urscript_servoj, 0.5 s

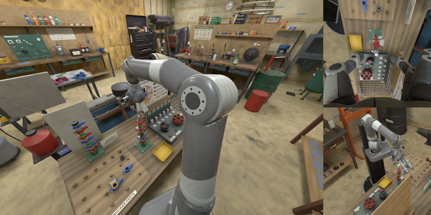R joints 43 15 57 91 -40 94 -37, 563 40 338, 3 2 -100, 92 39 4, 74, tips 0 -50 176, 30 122 159, 0 47 178, -30 122 159. Torso joints 695. Camera 20 121 769, 73 -33 -60, -41 -91 0
servoj([0.7517, 0.2570, 0.9893, 1.5907, -0.7013, 1.6432, -0.6390])
rq_move(132)
set_thumb([0.000, -0.050, 0.176])
set_index([0.030, 0.122, 0.159])
set_middle([0.000, 0.047, 0.178])
set_ring([-0.030, 0.122, 0.159])
set_torso([0.695])

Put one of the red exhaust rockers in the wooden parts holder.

servoj([0.7488, 0.2679, 0.9803, 1.6599, -0.6734, 1.5450, -0.5884])
rq_move(159)
set_thumb([0.000, -0.041, 0.176])
set_index([0.030, 0.124, 0.157])
set_middle([0.000, 0.038, 0.178])
set_ring([-0.030, 0.124, 0.157])
